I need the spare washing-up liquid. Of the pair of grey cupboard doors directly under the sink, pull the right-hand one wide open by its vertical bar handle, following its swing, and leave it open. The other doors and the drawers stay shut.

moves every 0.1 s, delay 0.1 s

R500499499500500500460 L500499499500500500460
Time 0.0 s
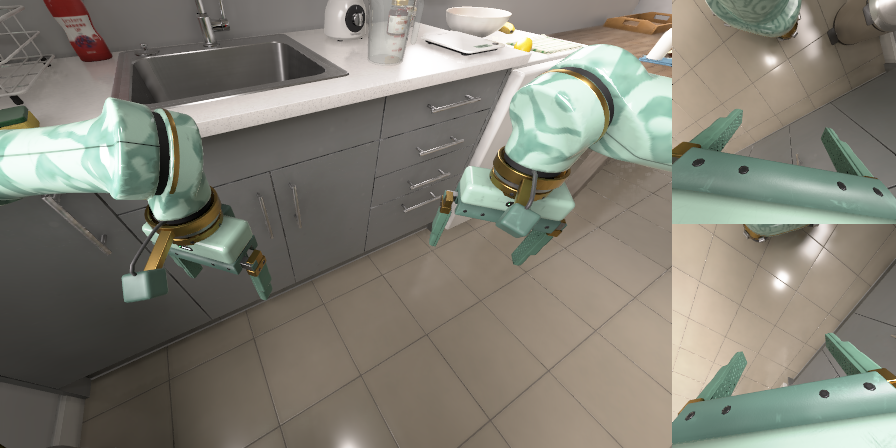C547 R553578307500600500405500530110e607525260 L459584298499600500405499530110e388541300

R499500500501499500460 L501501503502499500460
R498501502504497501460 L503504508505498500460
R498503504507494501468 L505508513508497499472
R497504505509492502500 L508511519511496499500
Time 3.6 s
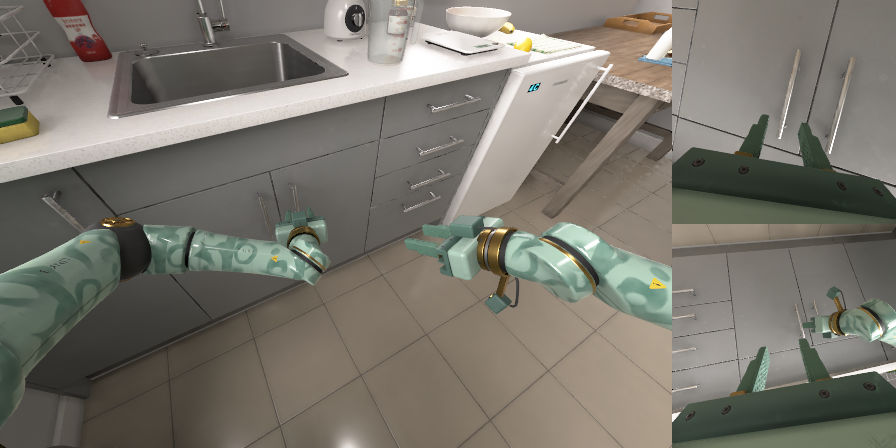C547 R538592326447556564423500437042e620553243 L474618369480531593402500479042e418575305

hold
L500499501
L498500506
L496502513
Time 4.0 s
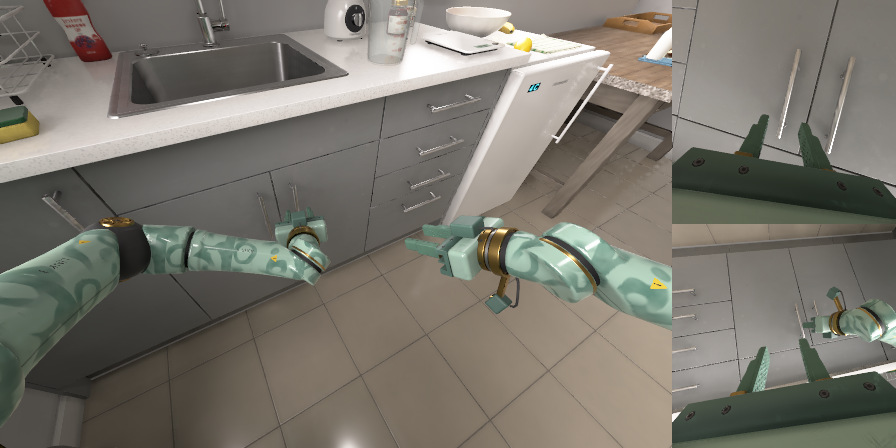C547 R538592326448556564423500437042e620553243 L473618370480531593402500479042e418575306

L494505521
L493507526
L493507525e505492506
L494506524
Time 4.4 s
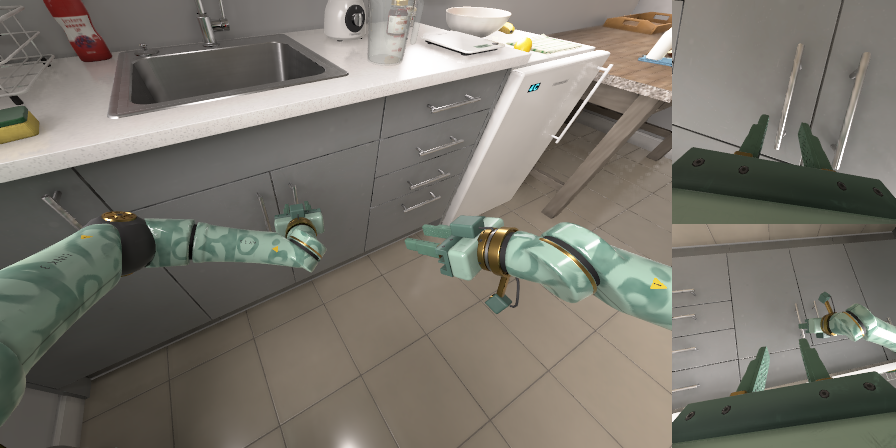C547 R538592326448556564423500437042e620553243 L471620380479531593402500478042e420572307

L496506519
L497505515
L497503510
L498501506
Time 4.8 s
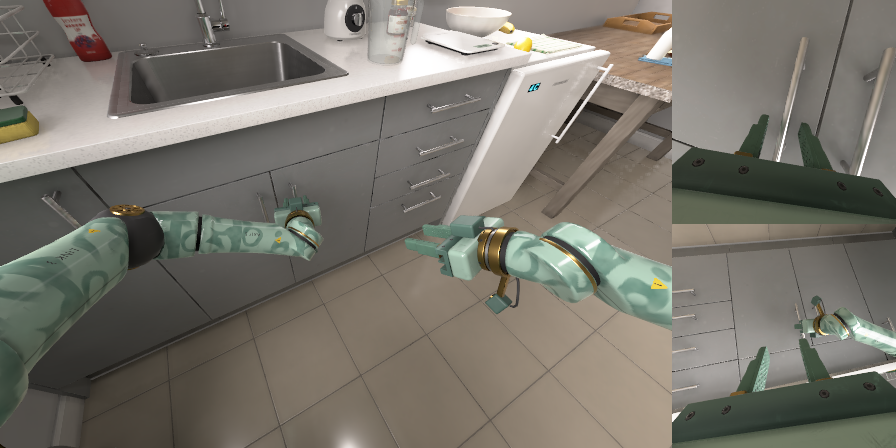C547 R538592326448556564423500437042e620553243 L469622387479531593402500478042e422571308

L499500502
hold
hold
L500499499500500500460
L500499499500500500460
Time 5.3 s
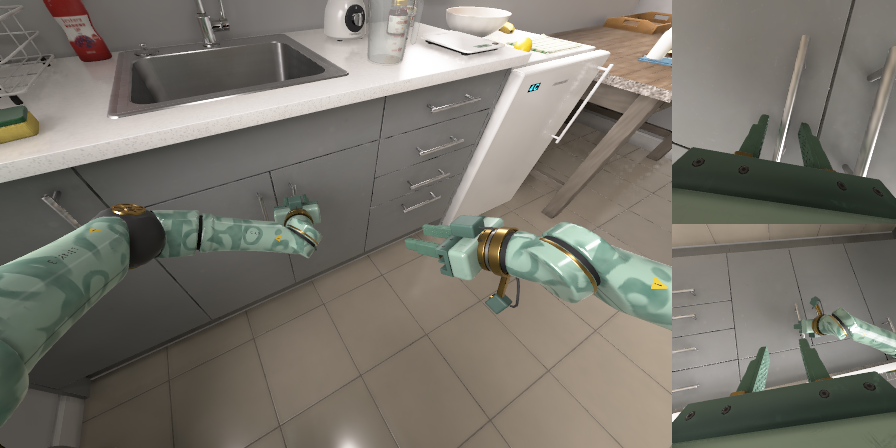C547 R538592326448556564423500437042e620553243 L469623388480531593402500479034e423571309

L500499500500500500466
hold
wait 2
L501500498
L504500495
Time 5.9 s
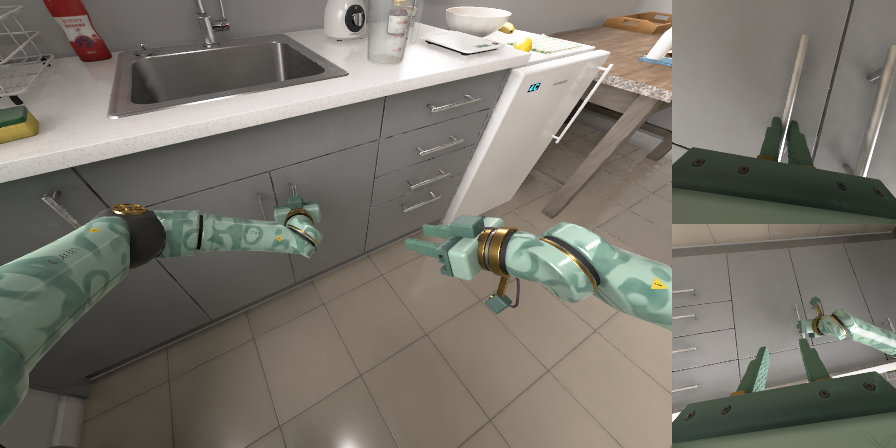C547 R538592326448556564423500437042e620553243 L469623388479531593402499478012e423571309

L508500490500501499500
L513499484501503499500
L519499479e503504498
L524499475501503498500e507507498
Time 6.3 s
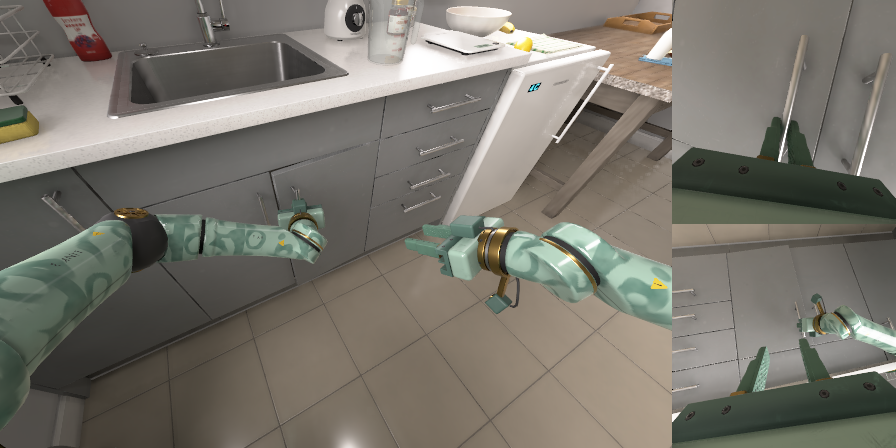C547 R538592326447556564423500437042e620553243 L474623382480531593402499479012e424573308

R500499499 L530499472502503498500e511510497
L533498472502504498500e515512496
L535498474502504498500e517512495
L534498478502504498500e520511495
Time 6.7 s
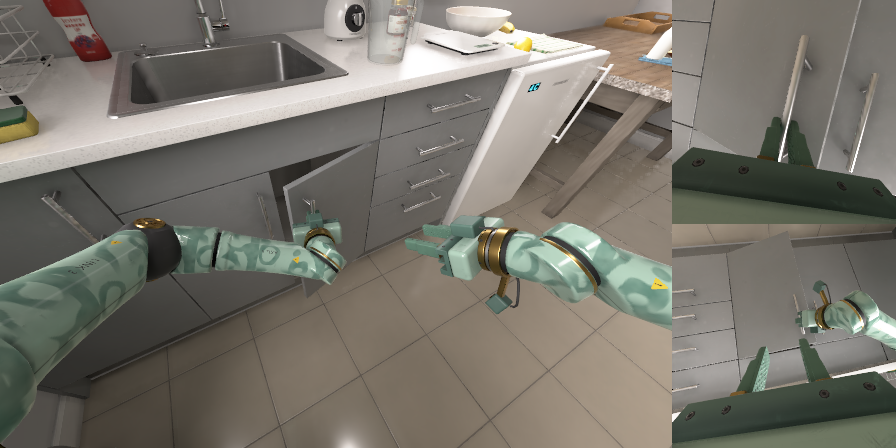C547 R538592326448556564423500437042e621553243 L486623370483531594402499482012e430578306

L531498482503503498500e519510496
L527498486503503498500e518508497
L523498490e515505497
L518498493502502498500
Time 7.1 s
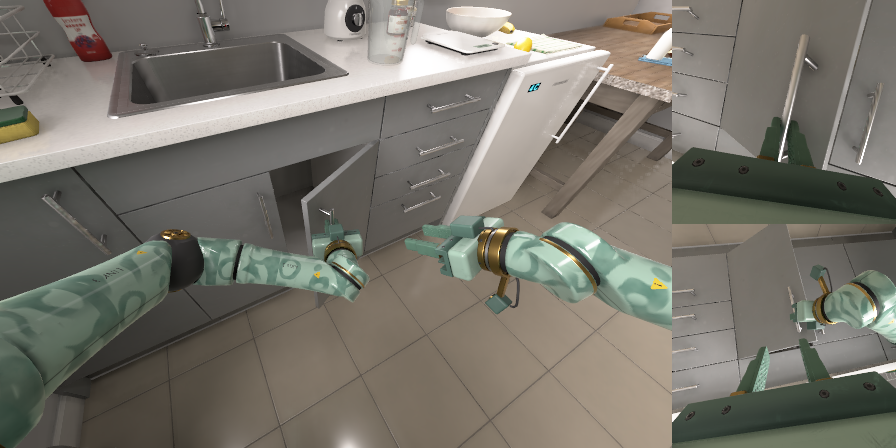C547 R538592326448556564423500437042e620553243 L498623363485529594401499485012e438582304

L513498495
L509498497
L505498499502501498500
hold
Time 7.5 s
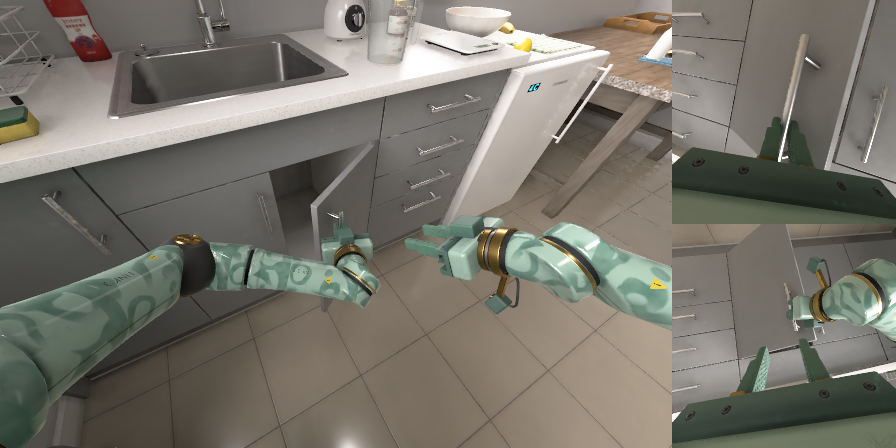C547 R538592326448556564423500437042e620553243 L501623361486529595401499486012e441583304

hold
hold
L501498501501501498522
hold
hold
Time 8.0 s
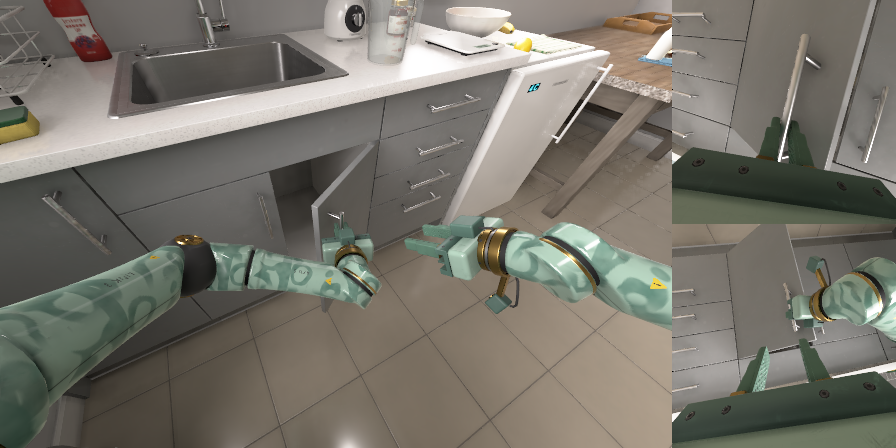C547 R538592326448556564423500437042e620553243 L502623362487529595401500487034e441583304

hold
L500498496501500500500
L501496489
R496501501 L501493480
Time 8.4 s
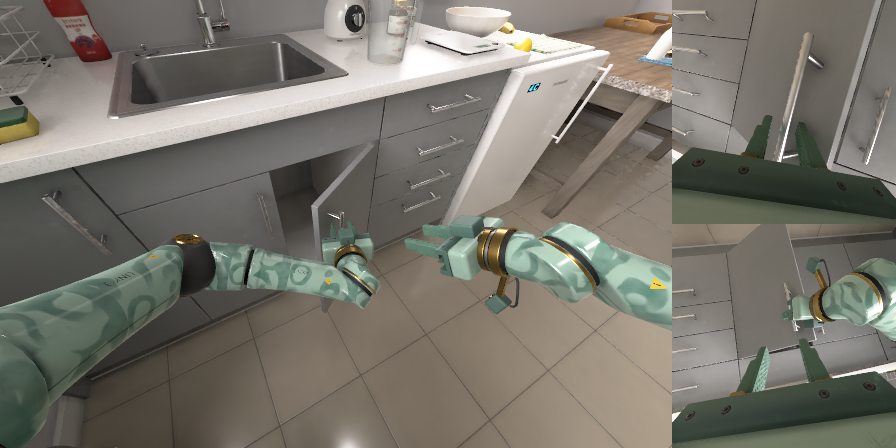C547 R538592326447556564423500437042e620553243 L502622361487528595401500487034e440584303

R490505505 L501490471e496510493
R483510511 L497489464e492514489
R476515516 L489488460e485519484
R472518518 L478488462e475523477
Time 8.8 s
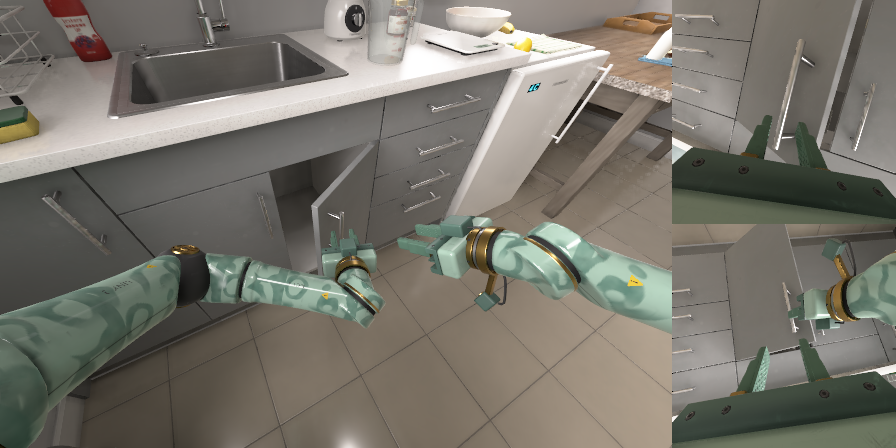C547 R534594328447556564423500437042e617555247 L502619350488528595401500487034e438587300

R472520521 L467489467501499500500e466522473
R473522523 L462491476e463514476
R473522524 L463494484e464505484
R474522524e469511522 L468497490e470498491
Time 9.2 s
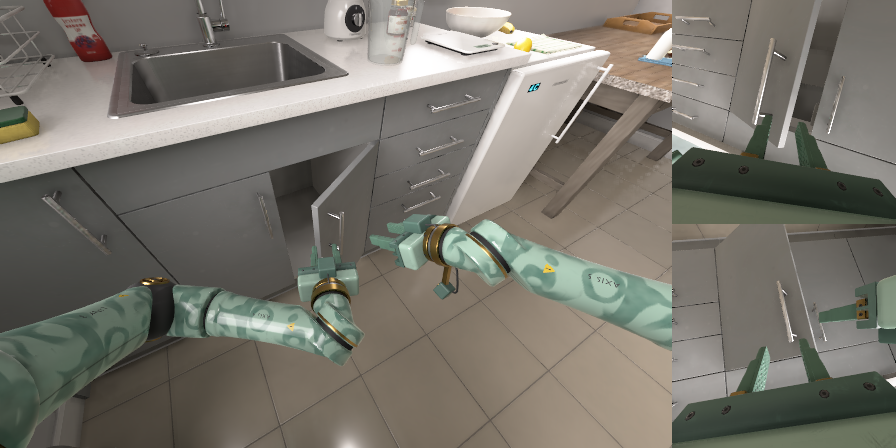C547 R521604339447556564423500437042e603564259 L488615335488528595401501487034e421595289

R475523524e469505522 L474498494e476496495
R475523525 L480498496e481496496
R477522525 L486499497e487496497
R479521524e464500518 L490499498
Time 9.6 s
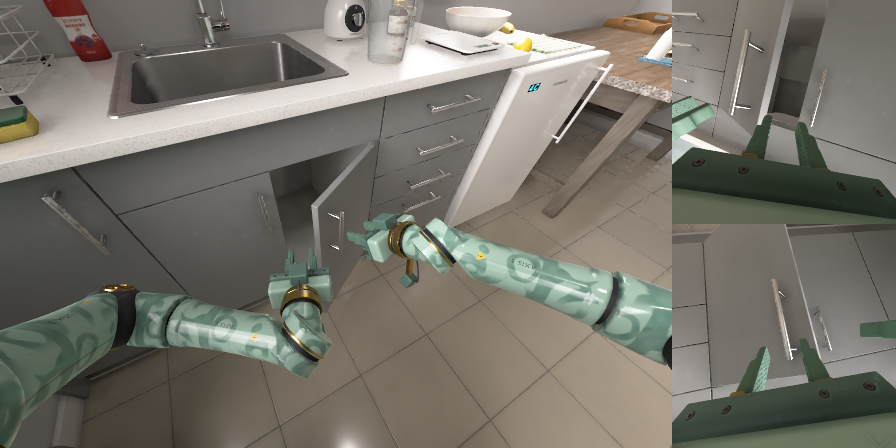C547 R511614350447556564423500437042e589566268 L478614332488528595401500487034e413593288

R481519522e465497517 L494500499
R484515519e470497513 L497500499
R489512513e476496510
R493508509
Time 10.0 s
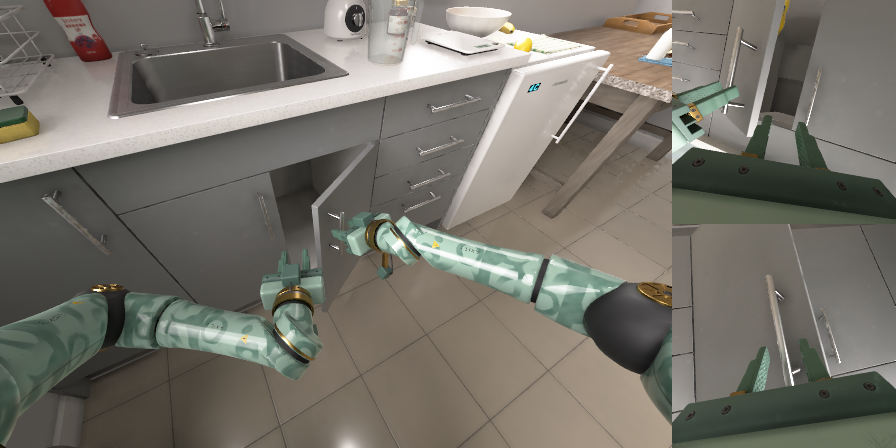C547 R503622359447556564423500437042e575565274 L476614332488528595401500487034e411593287

R496504506
R498501503
R499500501
hold
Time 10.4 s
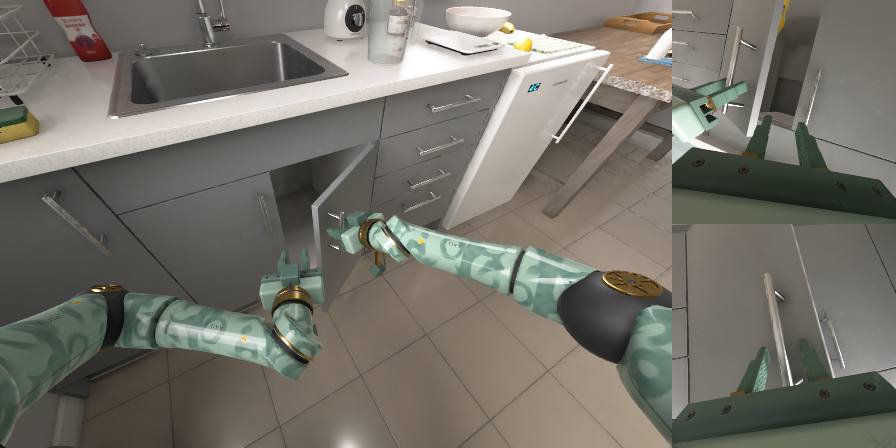C547 R501624361448556564422500437042e572564275 L476614332487528595401500487034e411593287

hold
hold
R500499500500500500460
R500499500500500500460
R500499500500500500463
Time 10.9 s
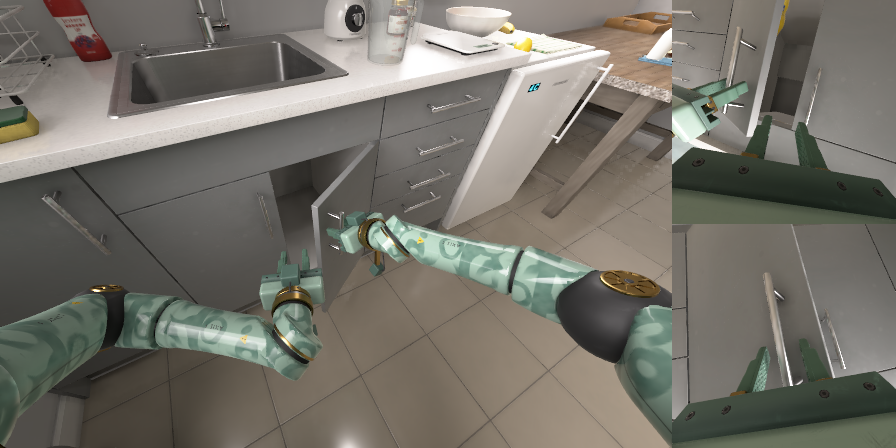C547 R501624361448556564422500437021e572564275 L476614332487528595401500487034e411593287

hold
hold
hold
R502500498
R506500498
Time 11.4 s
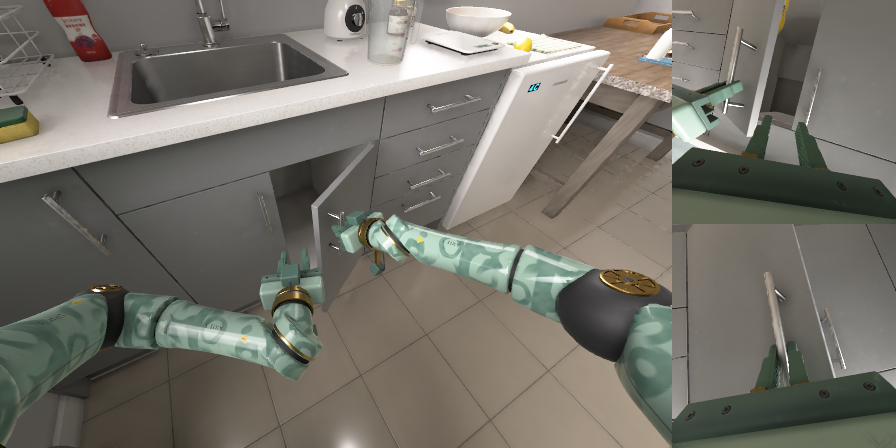C547 R501624362448556564423500437012e572564275 L476614332487528595401500487034e411593287

R512500496501501501500
R519500494501502501500
R528500493501503501500
R535500493502504502500
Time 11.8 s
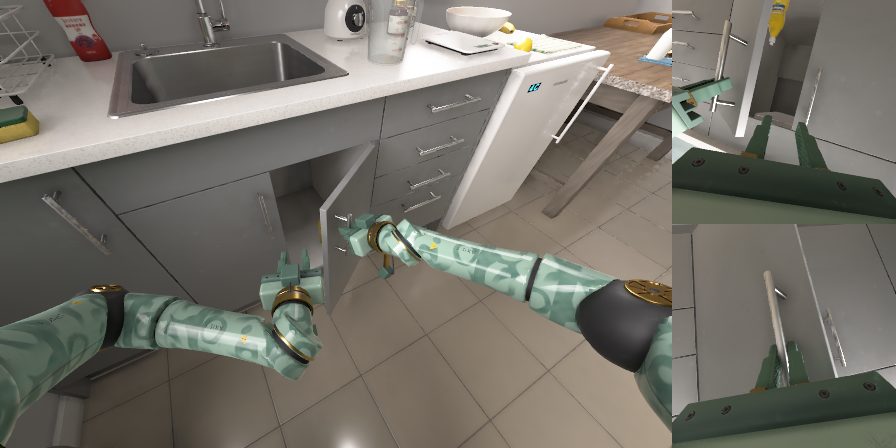C547 R507624359447554565422500437012e577565273 L476614332487528595401500487034e411593287

R542500493502505502500
R546500495503505502500
R549500498503505502500
R550500502503506502500
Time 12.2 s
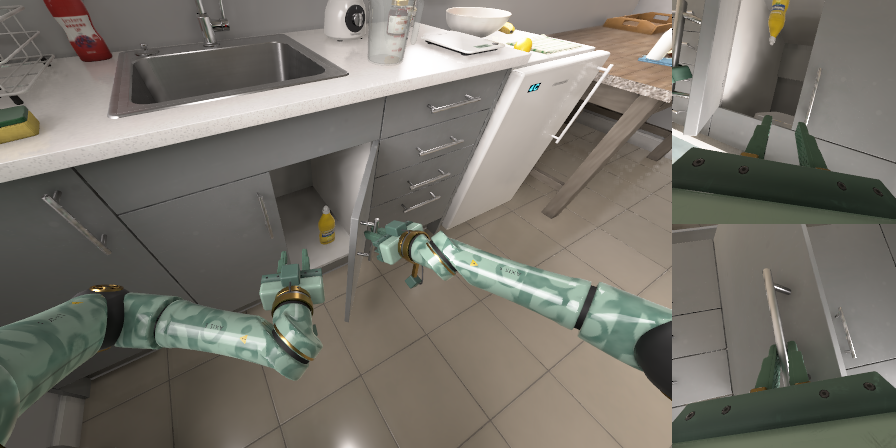C547 R525623356449550570419500441011e591570265 L476614332488528595401500487034e411593287

R551501505503506502500
R550501508503506502500
R550501512503505502500
R549501515503505502500
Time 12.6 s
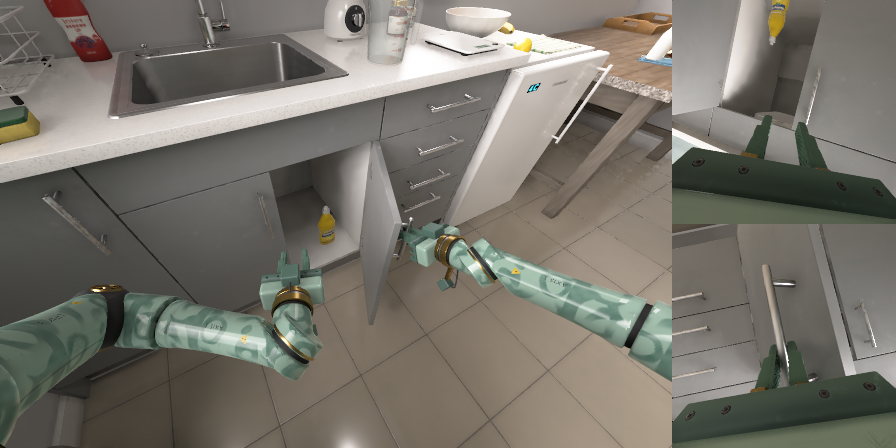C547 R548623358452544576415500447012e603568258 L476614332487528595401500487034e411593288

R547501517502506501500
R542502518502506501500
R535502518502505501500
R529502516502504501500
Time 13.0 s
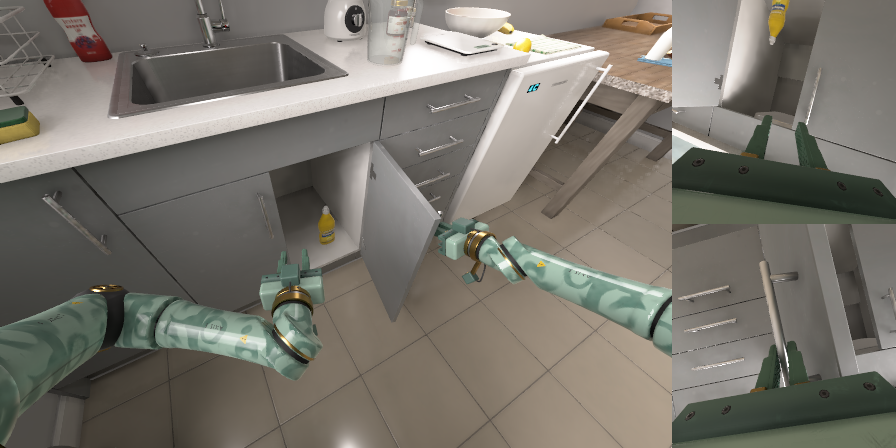C547 R565623365456539581412500452011e602564260 L476614332487528595401500487034e411593288

R523502514
R517503512501503500500
R512503508
R508502506500502500500
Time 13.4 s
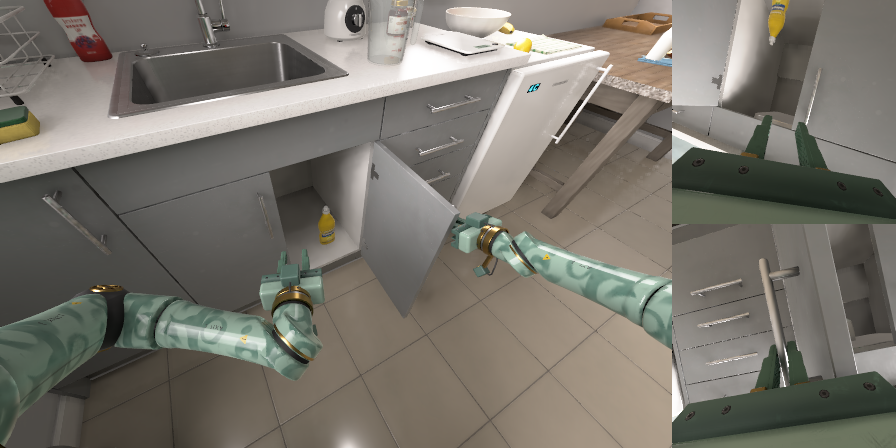C547 R573622369458537583411500454012e600563263 L476614332487528595401500487034e411593288

hold
hold
L500499500
hold
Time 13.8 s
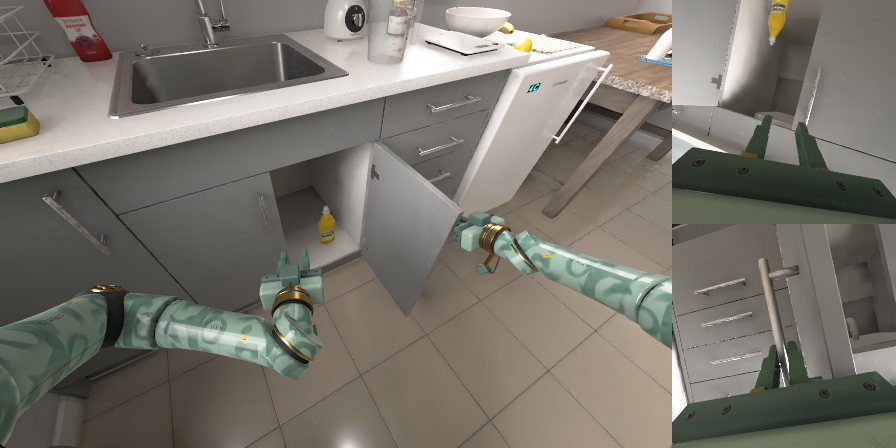C547 R574622370459537583410500456012e599563263 L476614332487528595401500487034e411593288

hold
R500500500500500500500
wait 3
R500500500500500500516
hold
hold
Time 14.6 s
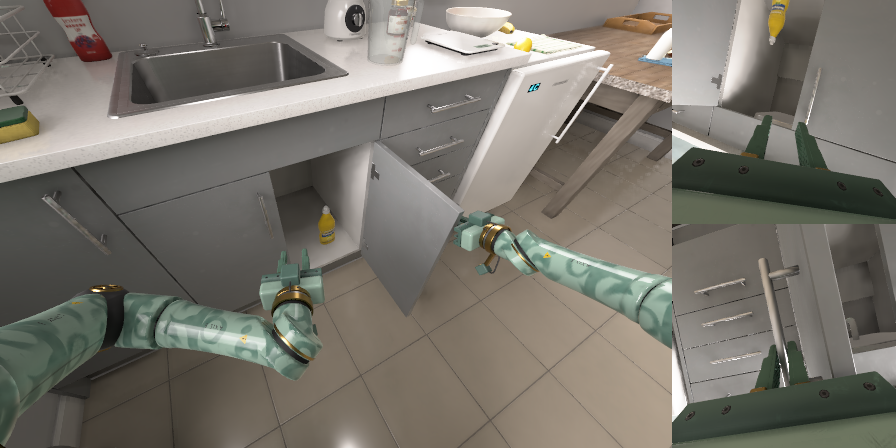C547 R574622370459537583410500456028e598563263 L476614332487528595401500487034e411593287

hold
R500499498
R502498494
R506496489500501500500
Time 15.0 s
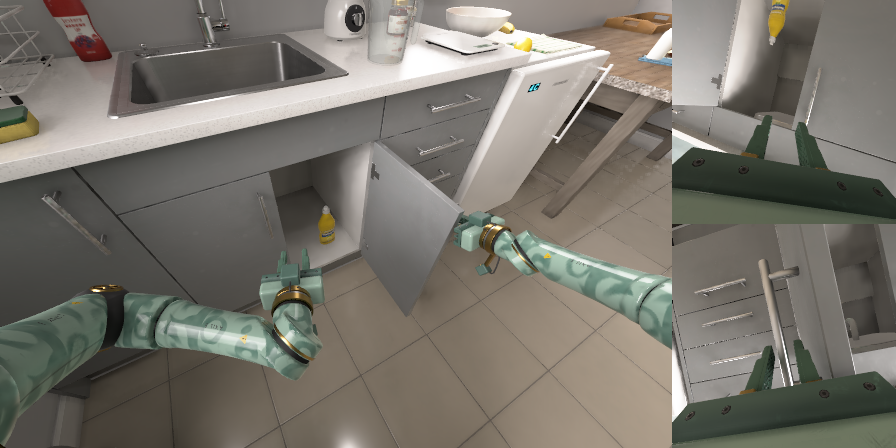C547 R575622369459537583410500455028e600563262 L476614332487528595401500487034e411593287

R510492482
R514488474
R520484467
R525482465
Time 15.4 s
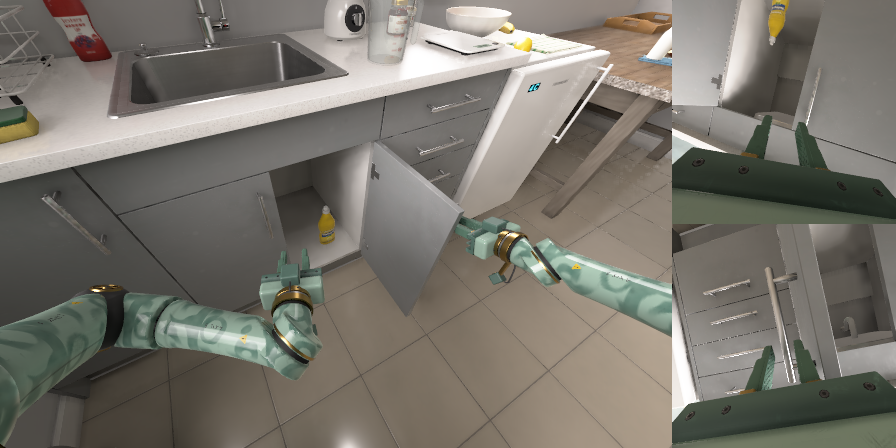C547 R581618358460537584410500457028e612560251 L476614332487528595401500487034e411593287

R526483470
R525487478
R523490486
R519493492
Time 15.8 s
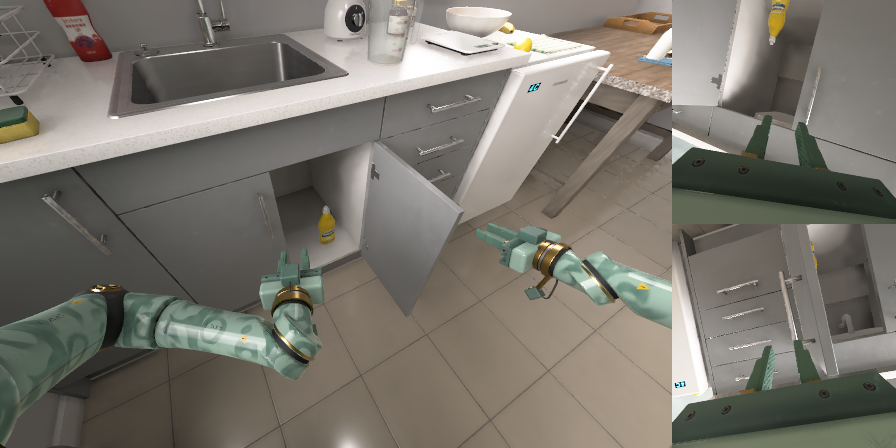C547 R590613349460537584410500457028e620555243 L476614332487528595401500487034e411593287

R514495496
R510497498
R506498499
R504499499
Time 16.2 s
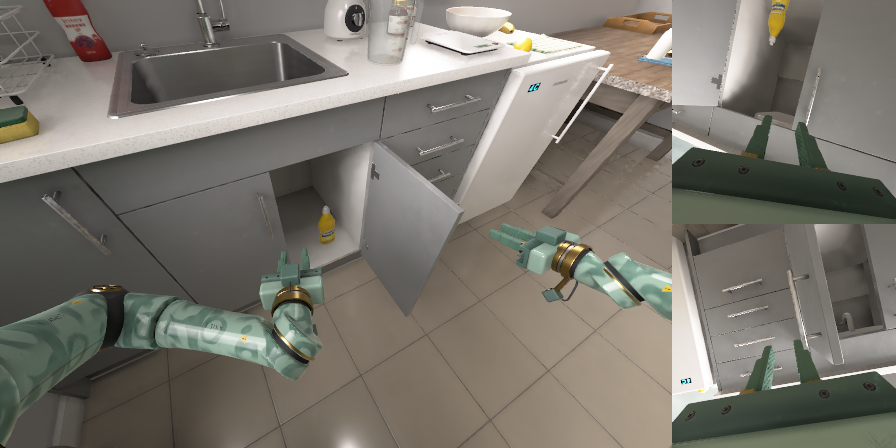C547 R596611347460537584410500456028e622551241 L476614332487528595401500487034e411593287

hold
hold
hold
hold
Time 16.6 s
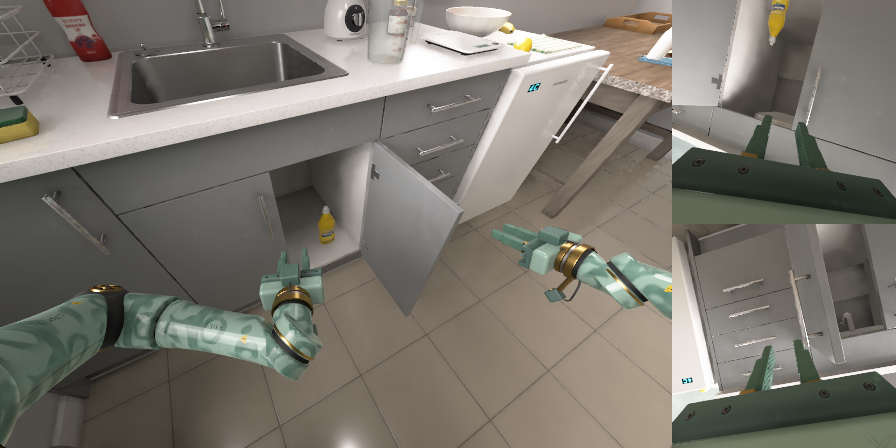C547 R597611347460537584410500456028e622551241 L476614332487528595401500487034e411593287

hold
hold
hold
hold
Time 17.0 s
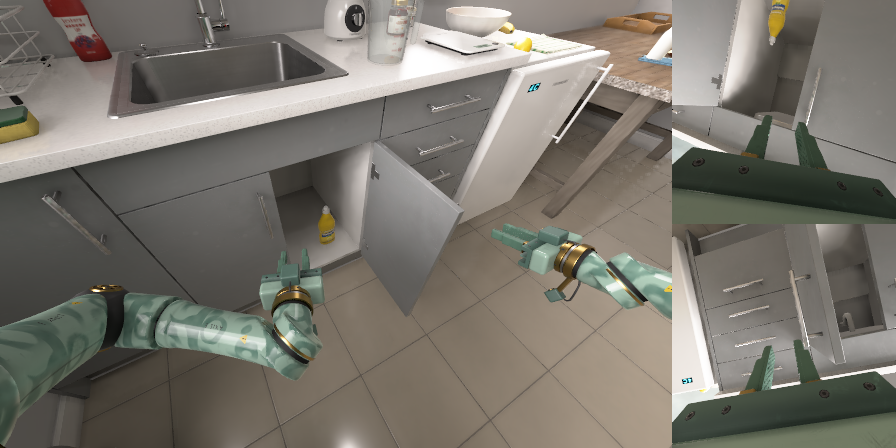C547 R596611347460537584410500456028e622551241 L476614332487528595401500487034e411593287

hold
hold
hold
hold
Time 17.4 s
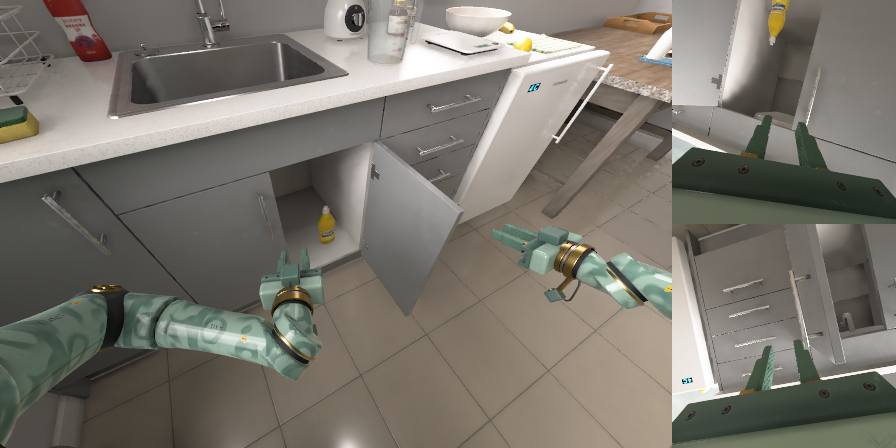C547 R596611347460537584410500456028e622551241 L476614332487528595401500487034e411593287

done
